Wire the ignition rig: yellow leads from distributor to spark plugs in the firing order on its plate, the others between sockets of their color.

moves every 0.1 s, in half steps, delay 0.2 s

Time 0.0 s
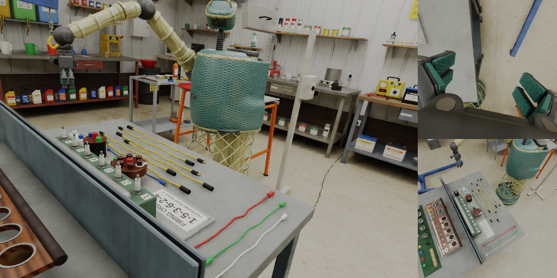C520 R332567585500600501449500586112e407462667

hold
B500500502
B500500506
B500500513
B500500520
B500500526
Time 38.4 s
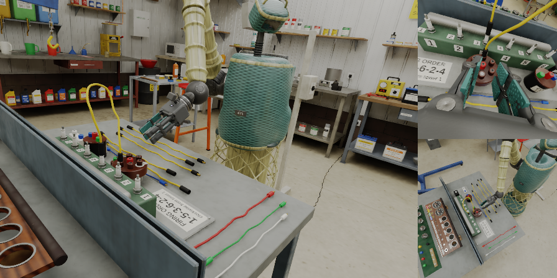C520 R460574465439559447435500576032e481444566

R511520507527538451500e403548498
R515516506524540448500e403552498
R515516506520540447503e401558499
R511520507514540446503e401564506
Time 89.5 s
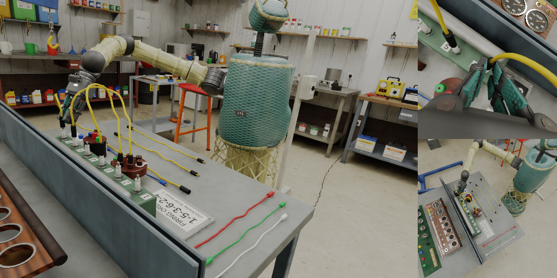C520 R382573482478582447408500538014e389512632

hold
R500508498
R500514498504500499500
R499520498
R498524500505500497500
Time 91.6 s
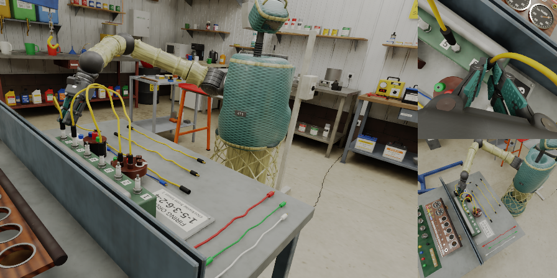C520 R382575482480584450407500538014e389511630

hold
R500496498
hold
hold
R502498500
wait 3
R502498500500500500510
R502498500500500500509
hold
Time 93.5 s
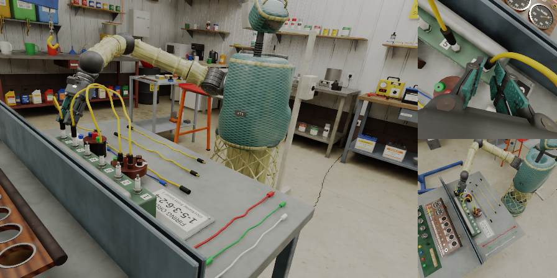C520 R382575482480584450407500538023e389510630

hold
R505492505
R507484512
R512474528
R516468541500500500503
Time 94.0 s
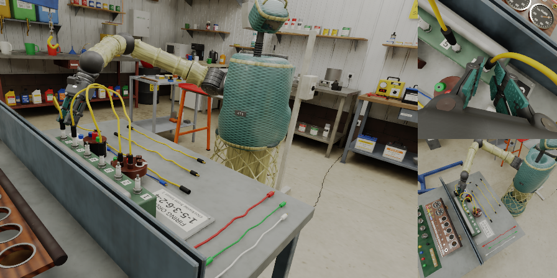C520 R383575482480584450407500538023e389510631

R523460555
R528456567502500499506e498512565
R532456578507502498500e497520567
R533460589511502497507
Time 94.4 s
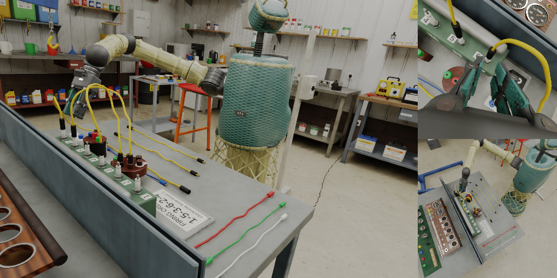C520 R386568491480584450407500538026e389510640

R534472600518502494500
R532482609523504489510
R521498611528506487500
R507514609530506487514
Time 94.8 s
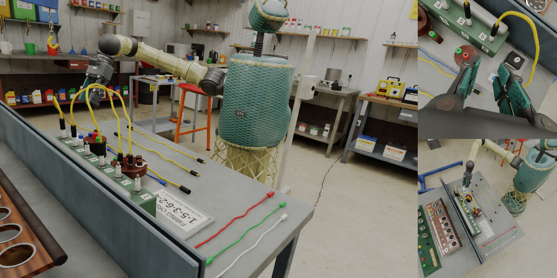C520 R393560510481588456408500539036e389515655

R491532599530506487500e498548541
R483546591530506487520
R485556585528506487500
R492558579526506488518
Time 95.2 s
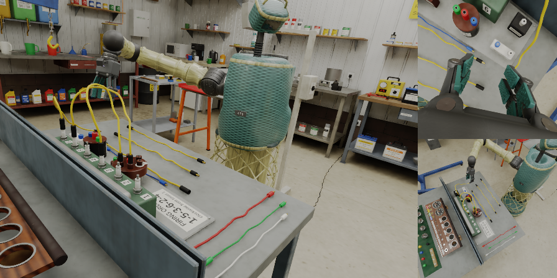C520 R395562533488596475410500543061e389524666

R501556570523504489500
R501550560521504491506
R501536544516504494500
R501522527509502496500
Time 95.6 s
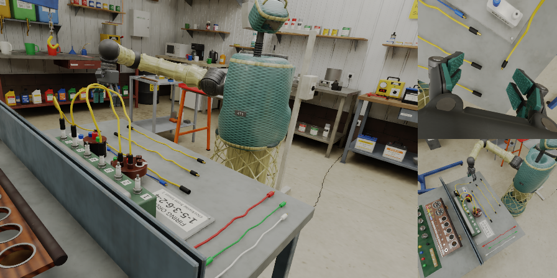C520 R393574551496600492412500547091e390534674

R503508511
R503502503
hold
hold
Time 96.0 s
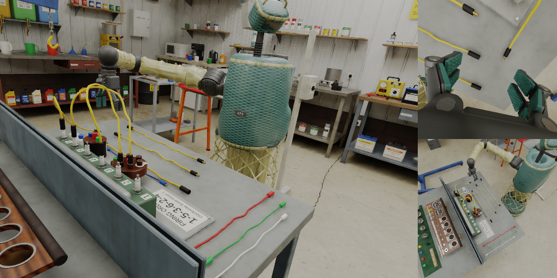C520 R393580557500600500412500548096e390539677

R498498500502500500492
R496498499500500500476
R495498497
R492498498500500500467
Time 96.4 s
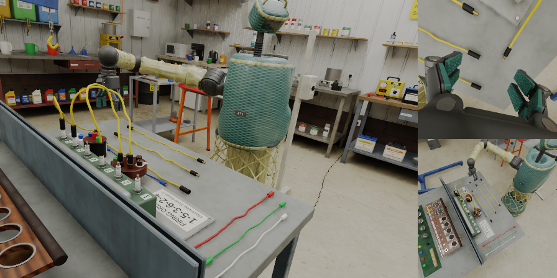C520 R393580557500600500412500548096e390538676

R490498498
R487500495500502500479
R477504492
R468512490500502500495
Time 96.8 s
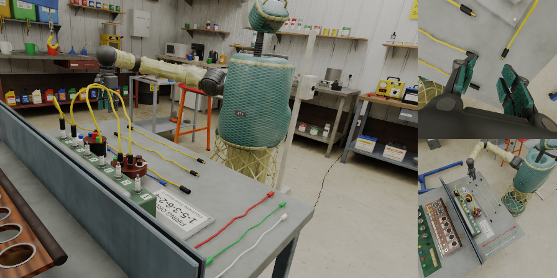C520 R391580557500600500412500548053e390538676

R460526488
R456538487
R460550488
R469556490500502502500
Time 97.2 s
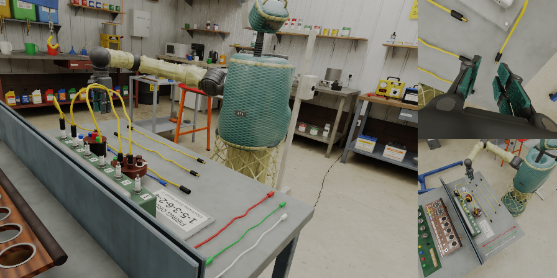C520 R384583555500600500413500549035e389537674

R479554493
R483546494
R488532497
R494518499
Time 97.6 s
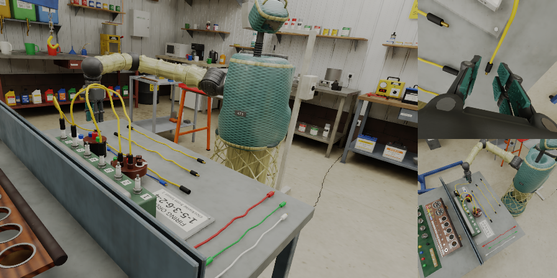C520 R377595553500600501413500550035e389536672

R500508500500500500500
hold
hold
hold
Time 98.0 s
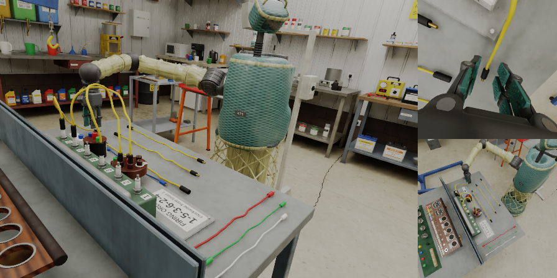C520 R375600552500600500413500550035e389536671

R500510500
R500524500
R502530499
R502528499
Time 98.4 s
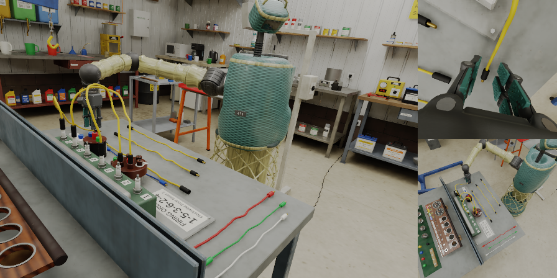C520 R375602552500600501413500550035e389536671

R502522500
R502514500
R502506500
hold
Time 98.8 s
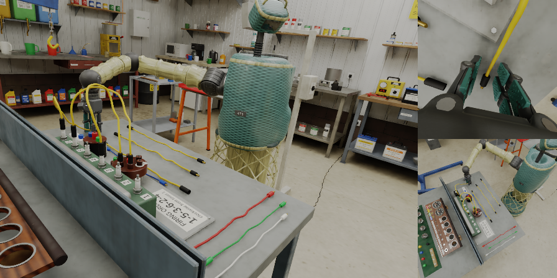C520 R375607552500600501413500550035e388537671

R500498500500498500465
hold
hold
hold
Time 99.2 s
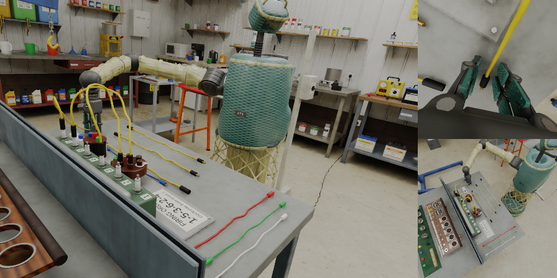C520 R375608552500600500413500549025e388537671

hold
hold
R502488500
R502474500
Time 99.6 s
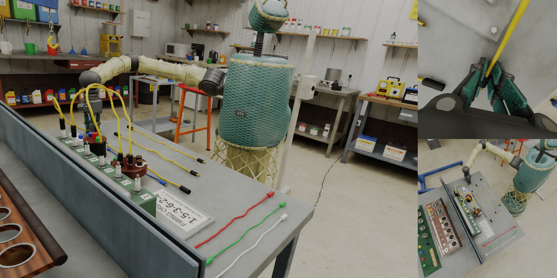C520 R375608552500600500413500549013e388537671

R502460499
R502454499
R502468500
R502488500
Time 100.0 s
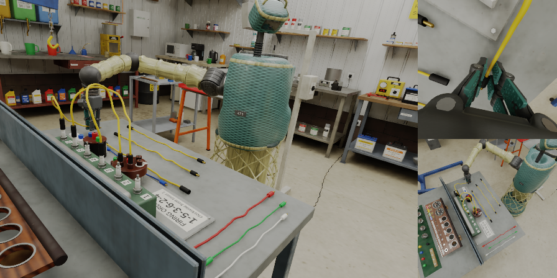C520 R375602552500600500413500549013e389537671

hold
hold
hold
R505486495495502503500
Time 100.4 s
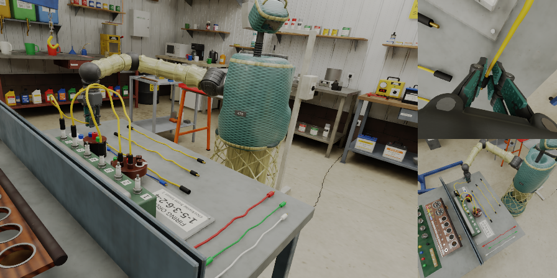C520 R375599552500600500413500549013e389536671

R513472491491502504500
R527458484488502507500
R540450473482504512500
R558450457478504515500
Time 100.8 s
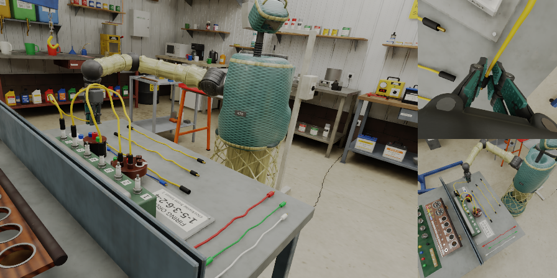C520 R377595551498600496413500550013e389537673

R575452447473504516500
R588456438471506515500
R595462434471506517500e496472476
R594468429471504517500
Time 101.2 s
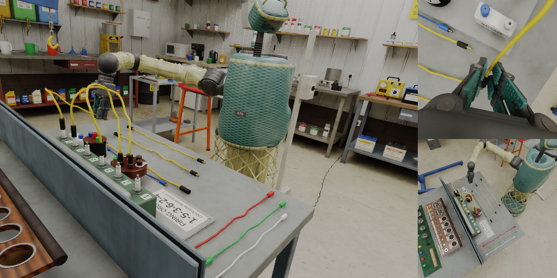C520 R390585541486597479415499553013e389535673

R593476427471504517500
R591478420468506519500
R592482416470506519500
R590486414470504519500e504430394
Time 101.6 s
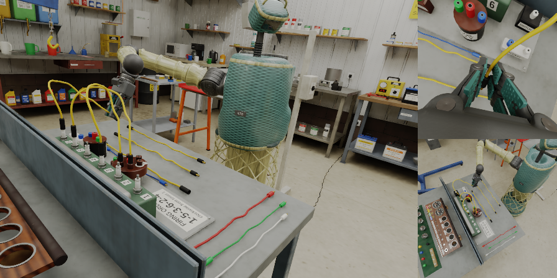C520 R410578525471587460418499557013e388525664

R588488413470504519500e511434377
R586490413472504522500e519434360
R586488413472504522500e530440349
R585488410472504522500e540450343
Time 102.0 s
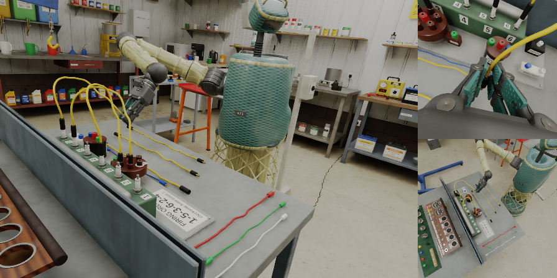C520 R429575507457571445421500561013e389509641

R578488406472506522500e547462339
R563488400472506522500e552476346
R547490398474504520500e557488360
R523494401479504519500e545500388
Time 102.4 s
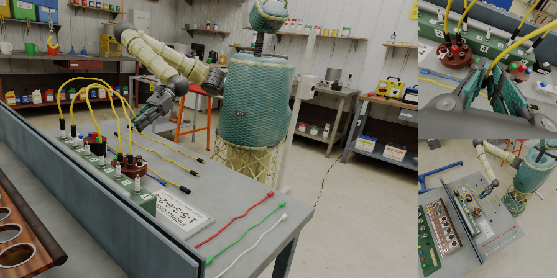C520 R446573486445551434423500564013e397497607

R503498408481502518500
R479504420484502513500
R463508435489502510500
R458508448492502508500
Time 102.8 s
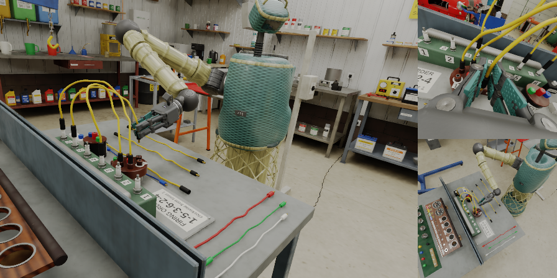C520 R450572465437532429425499566013e408497581

R459508457495500505500
R467506469497500503500
R478504482
R489502493500500502500
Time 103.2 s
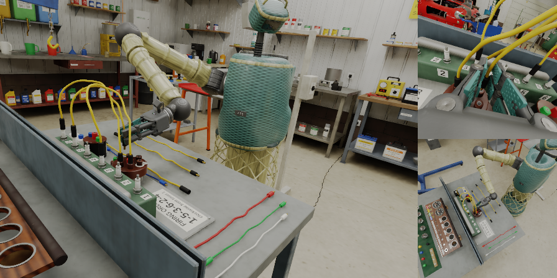C520 R442574454435525428426500567013e410500575

hold
hold
hold
hold
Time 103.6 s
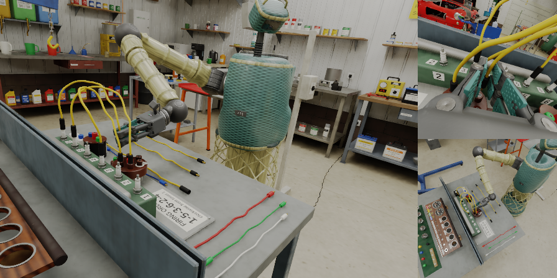C520 R440574453435524428426500567013e410501574

hold
hold
hold
R498504500
R498510500
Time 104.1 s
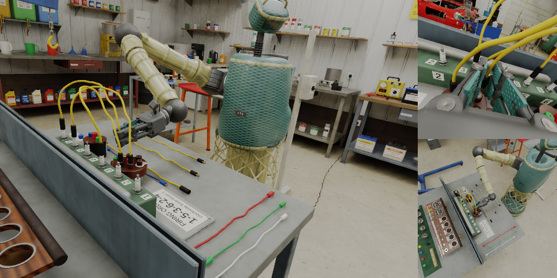C520 R439574453435524428426499567013e410501574

R500518500
R500522500
R500522500
R502520500
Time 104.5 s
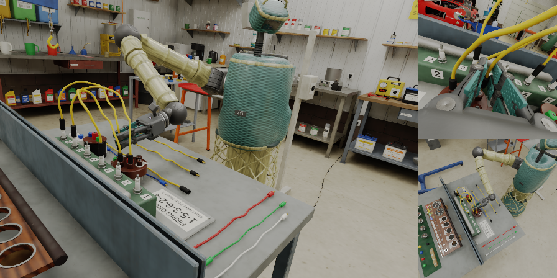C520 R439577453435524428426499567013e409502573

R502514500
hold
hold
hold
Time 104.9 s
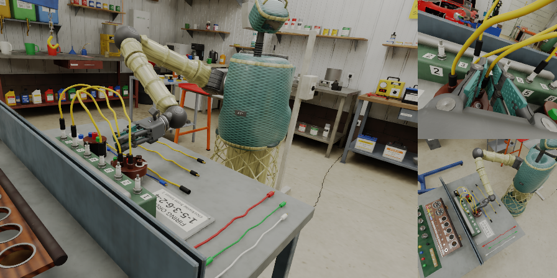C520 R439579453434523428426500567013e409504572

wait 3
R499506498
R497504495
R495504495
R496504493
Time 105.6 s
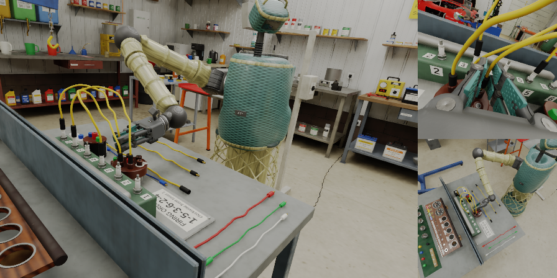C520 R439579453434524428426499567013e410504572

R497504495
R502504500
R505504505
R506504508
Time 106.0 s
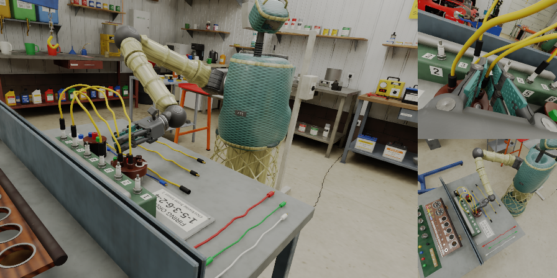C520 R439579452435524428426499567013e410503572

R508504508
R509504506
hold
R503502503
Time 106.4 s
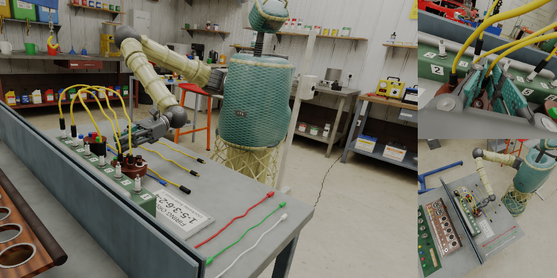C520 R440580453435524428426500567013e409503572

hold
hold
hold
R503504503
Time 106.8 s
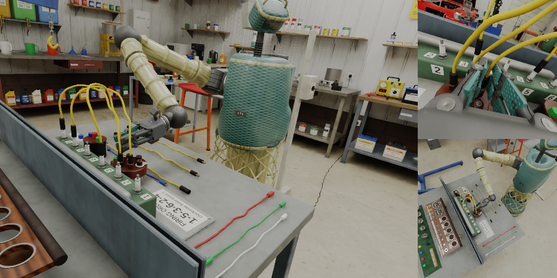C520 R440580453435523428426500567013e410503572

R502510500
R500516498
R498522500
R498526500
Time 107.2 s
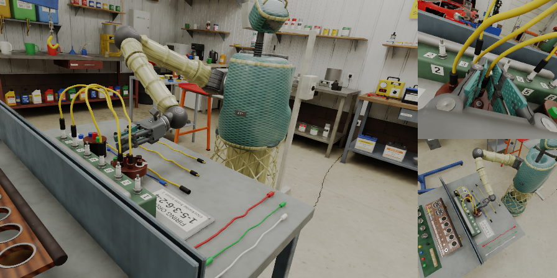C520 R440580453434523428426500567013e410504572

R499522498
R500518498504500499500
R500524498
R500526500
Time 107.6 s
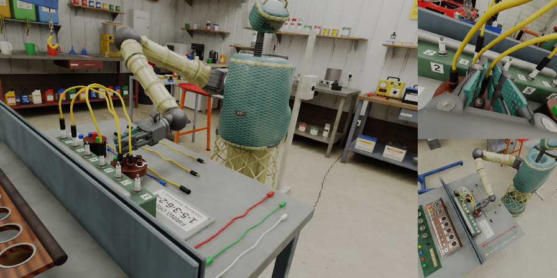C520 R440582453434523428426500567013e410505571

R500530500
hold
R498530500
hold
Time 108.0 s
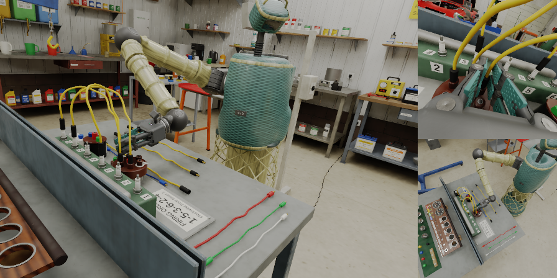C520 R440582453434522428426499568013e410505570

hold
R498530500
R498534501
hold
R498536500505500495500
R499536498
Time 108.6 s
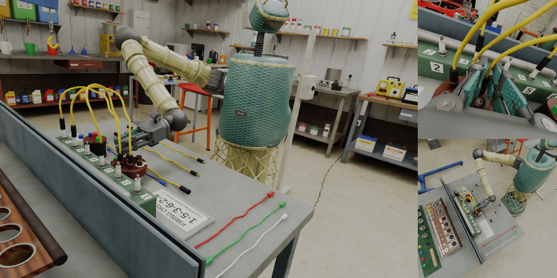C520 R440582453434522428426499567013e410505570

R500536498
R502536500
R500538500
hold
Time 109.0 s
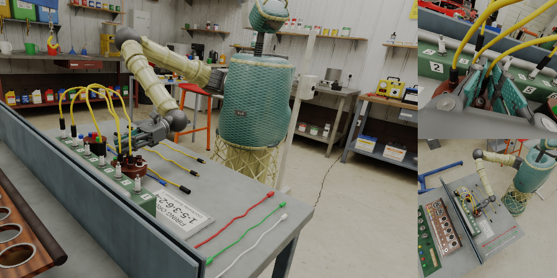C520 R440583453434523428426500568013e410505570

hold
hold
hold
R498518500
R498502500
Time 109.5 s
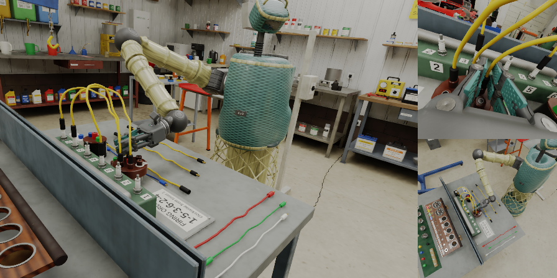C520 R440583453434522428426500568013e410506570

R500498500
hold
hold
R502498500500500500510
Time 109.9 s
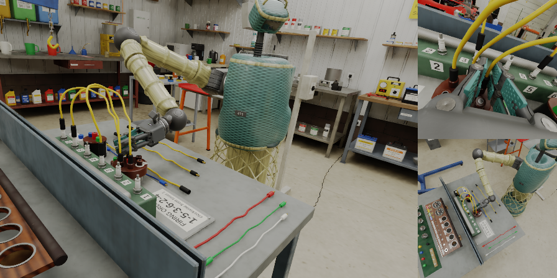C520 R440583453435525429426500567013e410505571

R502498500500500500508
hold
hold
R500500500
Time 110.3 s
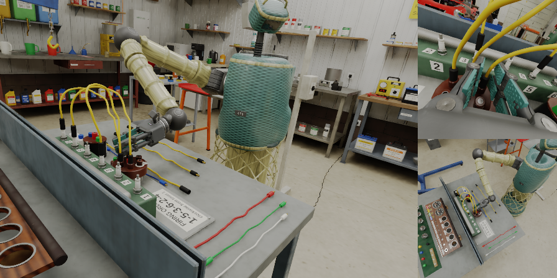C520 R440583453435525429426500567021e410504571

hold
hold
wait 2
R507498506
R515494514
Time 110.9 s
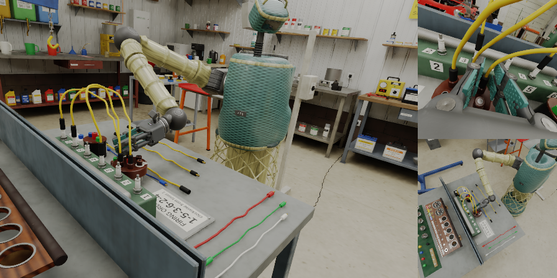C520 R439583453435525429426500567021e410504571

R525490525
R532486535500500500503
R544478546
R552474555502500500505
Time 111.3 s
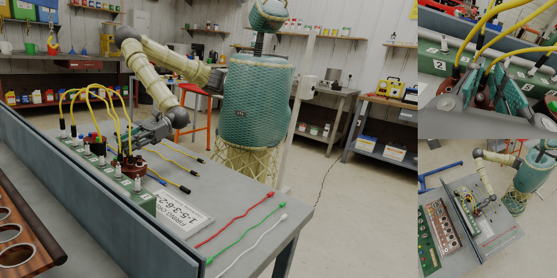C520 R442581456435525429426500567021e410503572

R563472553505500497500e507478506
R574476544510500492503
R589482523521500483500
R603490501530500473504
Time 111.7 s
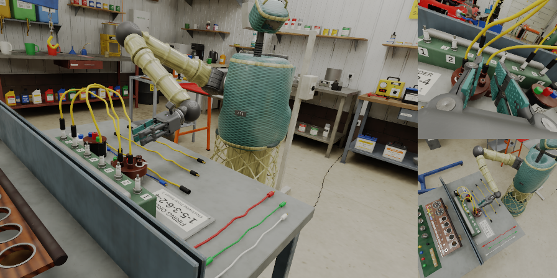C520 R454576467435527429426499567026e411498574

R616500484538502466500e541484453
R620506473543502461500e545496443
R626514468545500460500e547506438
R626516466545498460500e548516432
